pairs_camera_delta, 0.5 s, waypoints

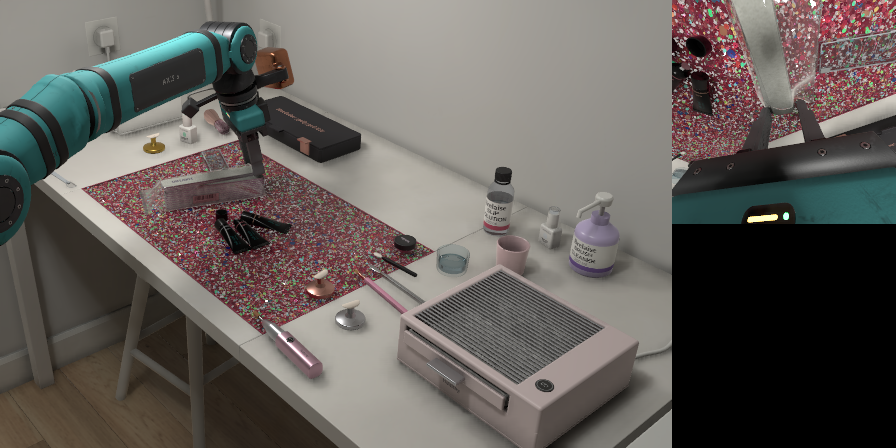R -149 -110 1507, 15 81 56, -41 -47 78, 36. Camera 722, 2 -86 -50

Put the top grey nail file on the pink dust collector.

position x=-1 y=-1 z=-1 rotation rx=+2.9 ry=+3.4 rz=-5.7
